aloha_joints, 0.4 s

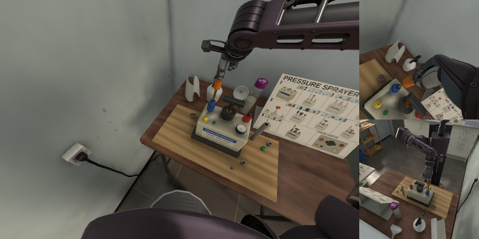R joints 129 33 -118 107 82 -67 82, 530 -90 342, 0 1 -100, 99 -13 0, 0, tips 13 33 104, 21 45 106, 5 44 105, -8 34 52, -18 33 47. Torso joints 644. Base. Camera 125 7 606, 59 8 -80, 12 -99 0
[2.246, 0.572, -2.065, 1.873, 1.427, -1.178, 1.436, 0.00, 0.013, 0.033, 0.104, 0.021, 0.045, 0.106, 0.005, 0.044, 0.105, -0.008, 0.034, 0.052, -0.018, 0.033, 0.047, 0.644, 0.000, 0.000, 0.000]

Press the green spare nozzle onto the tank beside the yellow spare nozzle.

[2.325, 0.766, -2.123, 1.995, 1.408, -1.160, 1.294, 0.46, 0.012, 0.014, 0.104, 0.020, 0.064, 0.105, 0.006, 0.064, 0.105, -0.008, 0.034, 0.055, -0.018, 0.032, 0.049, 0.643, 0.000, 0.000, 0.000]
